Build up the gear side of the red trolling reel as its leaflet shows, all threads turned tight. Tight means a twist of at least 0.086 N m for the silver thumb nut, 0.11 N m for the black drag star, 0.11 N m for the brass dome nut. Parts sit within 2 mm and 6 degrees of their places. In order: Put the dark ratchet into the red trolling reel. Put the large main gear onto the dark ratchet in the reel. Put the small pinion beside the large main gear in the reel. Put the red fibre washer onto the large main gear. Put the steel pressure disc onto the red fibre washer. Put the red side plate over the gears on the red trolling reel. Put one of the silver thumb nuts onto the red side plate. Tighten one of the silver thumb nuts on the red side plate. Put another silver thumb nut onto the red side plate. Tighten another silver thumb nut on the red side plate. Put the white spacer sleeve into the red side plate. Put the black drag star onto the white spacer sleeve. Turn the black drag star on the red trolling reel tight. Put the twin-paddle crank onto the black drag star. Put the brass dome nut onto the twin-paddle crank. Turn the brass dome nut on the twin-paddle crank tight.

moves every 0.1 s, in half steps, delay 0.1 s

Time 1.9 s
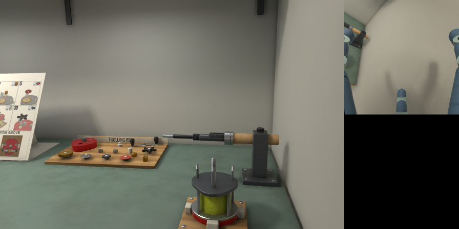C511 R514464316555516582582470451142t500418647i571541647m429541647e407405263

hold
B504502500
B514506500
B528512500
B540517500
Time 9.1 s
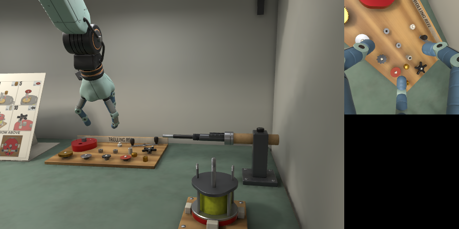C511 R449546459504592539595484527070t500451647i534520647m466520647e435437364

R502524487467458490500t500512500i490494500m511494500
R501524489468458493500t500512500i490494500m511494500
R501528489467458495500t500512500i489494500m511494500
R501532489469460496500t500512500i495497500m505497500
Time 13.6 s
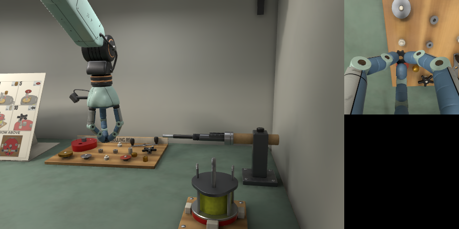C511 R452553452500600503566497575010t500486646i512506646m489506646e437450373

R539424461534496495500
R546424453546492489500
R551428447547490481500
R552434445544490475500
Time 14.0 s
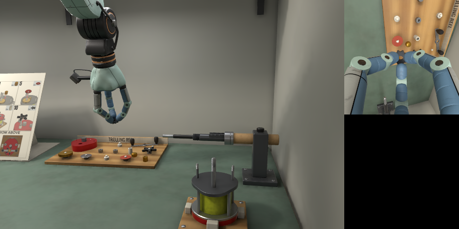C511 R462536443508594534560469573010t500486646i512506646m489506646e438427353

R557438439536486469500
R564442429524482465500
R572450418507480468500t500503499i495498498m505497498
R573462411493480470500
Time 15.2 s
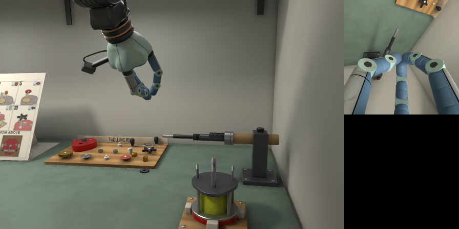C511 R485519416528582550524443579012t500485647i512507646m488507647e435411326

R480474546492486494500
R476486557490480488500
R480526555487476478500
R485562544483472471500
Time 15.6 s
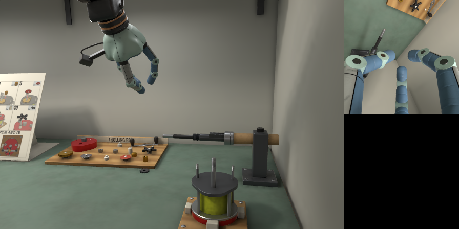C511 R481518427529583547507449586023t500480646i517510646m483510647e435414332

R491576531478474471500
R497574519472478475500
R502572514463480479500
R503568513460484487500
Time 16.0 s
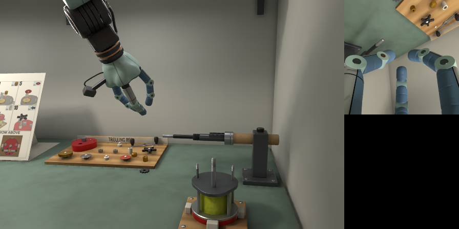C511 R480534432537586535483469594024t500480646i517510646m483510647e437423347

R501568512457490492500
R499572511456492494500
R500574509462494496500
R501572507470496498500
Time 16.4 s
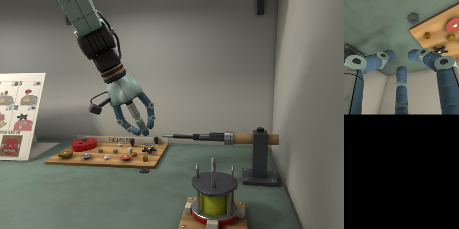C511 R480550433540591509475501597024t500480646i517510646m483510647e439436362

R502564505481498497500
R503550504
R502534501498500499500
R500518500
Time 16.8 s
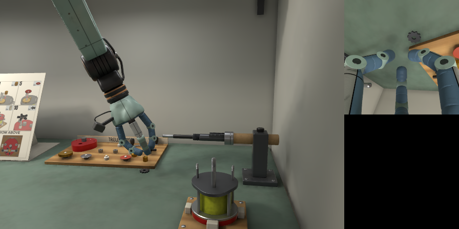C511 R481562434541591501475510596024t500480646i517510646m483510647e440446370

R500508500
hold
hold
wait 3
R499498502
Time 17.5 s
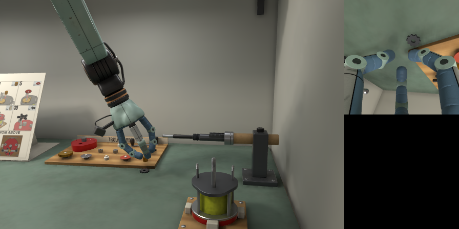C511 R481563434541591501475510596024t500480646i517510646m483510647e440446370

hold
R499500502
hold
hold
R501506498501500498500
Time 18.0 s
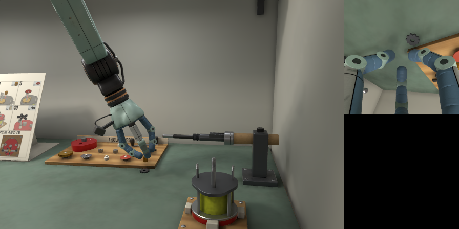C511 R481562434541591501475510596024t500480646i517510646m483510647e440446370

R501514498500500496500
R503518499500498496500
R503516499500498496500
R503516499501500494500
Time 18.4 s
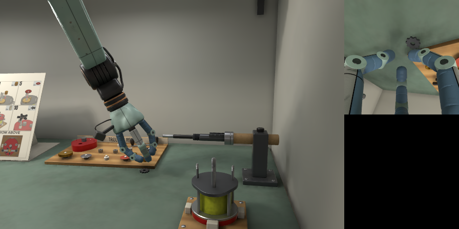C511 R481566434543590502474510596024t500480646i517510646m483510647e440448371

R503516499501500494500
R503516499500500496500
R503514499500500496500
R500508500
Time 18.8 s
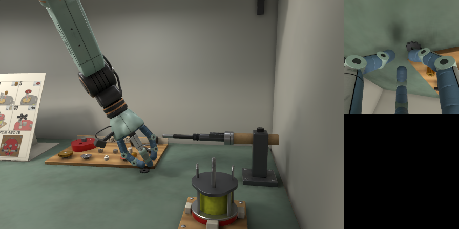C511 R482569434547588502475511596024t500480646i517510646m483510647e440450373

R500504500
hold
hold
hold
R500502500
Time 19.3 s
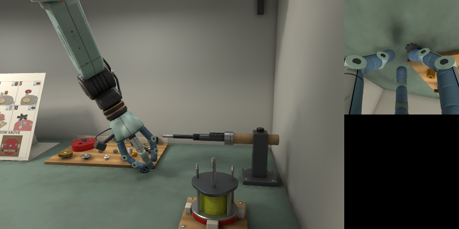C511 R482569434547588502475511596024t500480646i517510646m483510647e440451373

R500504500
R500506500
R500506500
R500506500
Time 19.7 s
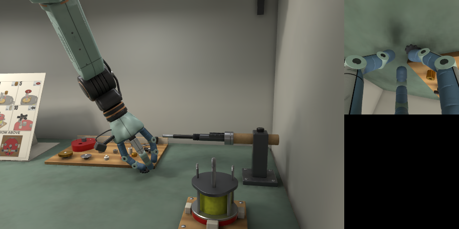C511 R482571434547588502475511596024t500480646i517510646m483510647e440452373

R500506500
R500506500
R500506500
R500500500
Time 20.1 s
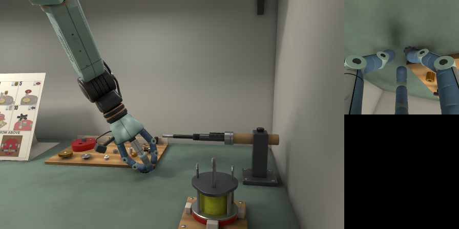C511 R482571434547588502475511596022t500480646i515509645m483510647e440452374

Ri504502502
hold
Ri504502502
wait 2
Ri505502502
R500502500
R500504500
Ri506502502
Ri506502503
R498504499
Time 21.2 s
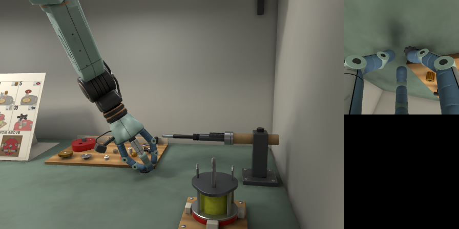C511 R482571434547588502475511596023t500480646i515509646m483510647e440452374

R495504497i507503503
R493504496
R492504498i509503503
R490506497
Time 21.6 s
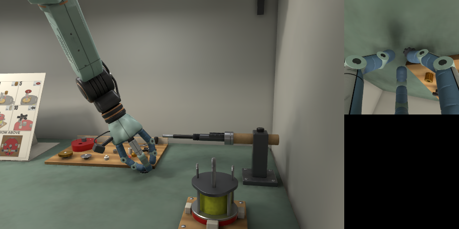C511 R481571433547588502475511596022t500480646i515509646m483510647e439451374

R489506495i510503503
R489506495
R490506497i512504504
R490506497
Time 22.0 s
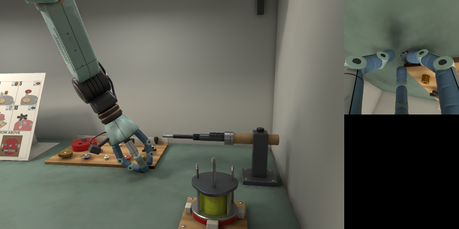C511 R478571432547588502475511596022t500480646i515508645m483510647e438451374

R490506497i512505504
R490506497i512505504
R490506497i509504503
R491506496
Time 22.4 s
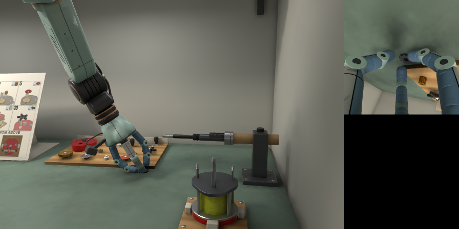C511 R476572432548588502475511596023t500480646i516510646m483510647e437451374

R491506496i511503504
hold
hold
Ri513503504
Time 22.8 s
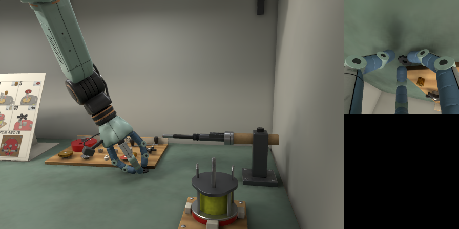C511 R475572431547588502475511596023t500480646i515510646m483510647e437450374

hold
R500500500t500501500i511502504
R500494500i507501503
R498488499502502501500
R498482499504510511500
R500478500508522524500i499500499
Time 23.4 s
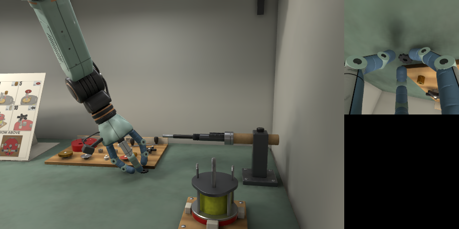C511 R475570431546589502476510597026t500481646i521511649m483510647e437448372

R501478503511530532500i496499498
R500482504511536537500
R498484504508538538500i497499499
R498484504505534534500
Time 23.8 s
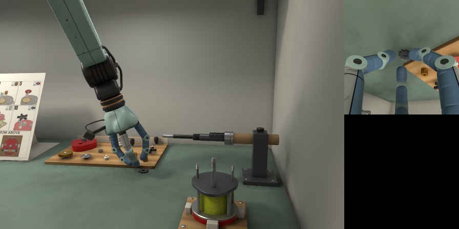C511 R474566432524597501499500600024t500481646i518510647m483510647e443446369

R498486504503530530500
R496488504501524525500
R494492504500518518500
R495496502499510511500
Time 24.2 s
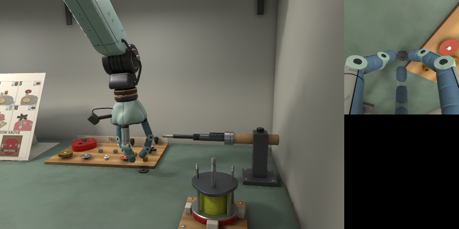C511 R473563433504600500520500598023t500481646i517510647m483510647e447447368

R497498501499506506500
R498498499501502503500
R500500500
hold
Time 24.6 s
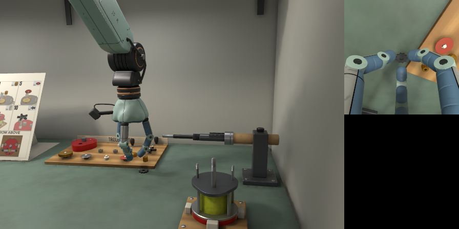C511 R472563433500600500524500597023t500481646i517510647m483510647e448447368

hold
R512512504498498499500
R523524507498496499500
R530532508500496500500
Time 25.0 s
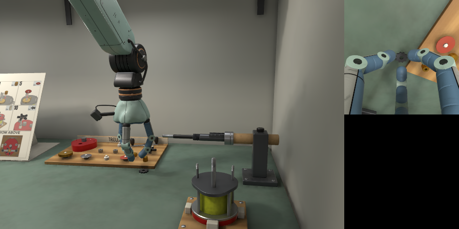C511 R474565433500600499522501598023t500481646i517510647m483510647e449450369

R530532508500496500500
R520530505
R506526501
R500516500
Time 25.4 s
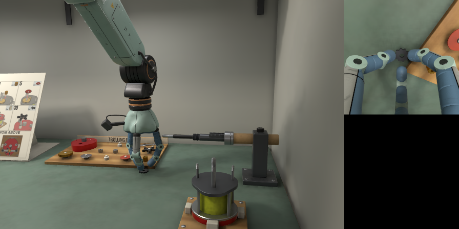C511 R478572435500600499520501598023t500481646i517510647m483510647e452455371

hold
hold
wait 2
R500504500
R500506500
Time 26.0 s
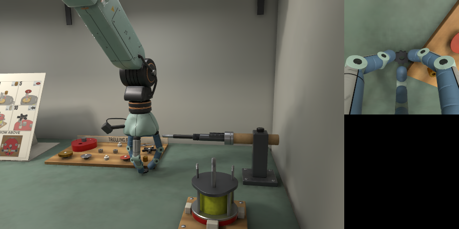C511 R478573435500600499520501598023t500481646i517510647m483510647e452456372

R500506500
R500506500
R500506500
R500500500
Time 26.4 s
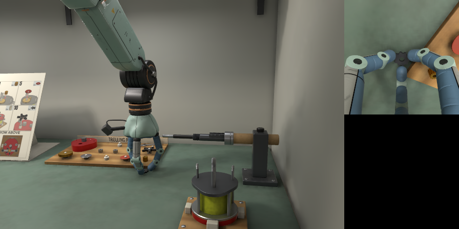C511 R478573435500600499520501598023t500481646i517509647m483510646e452457372

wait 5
Rt500504500i496498500m504498500
hold
Rt500504500i495498500m504498500
Rt500501500i499500500m501500500
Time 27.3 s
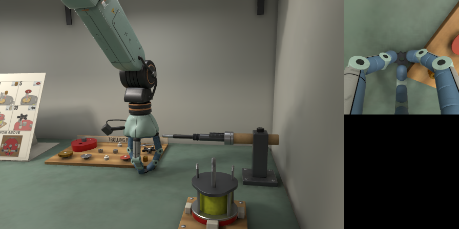C511 R478573435500600499520501598017t500484647i514508647m485509647e452456372

Rt500503498i495497497m504497497
Rt500505498i493496496m507496496
R500502500
Rt500503499i495497498
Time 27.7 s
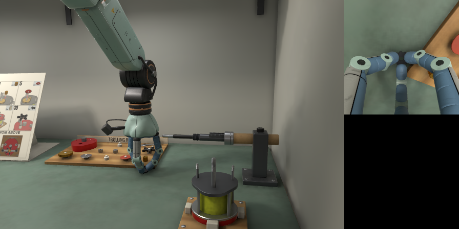C511 R478573435500600499520501598010t500487645i511507645m488507645e452456372

hold
hold
R500496500
R500492500502500501500
R500486500
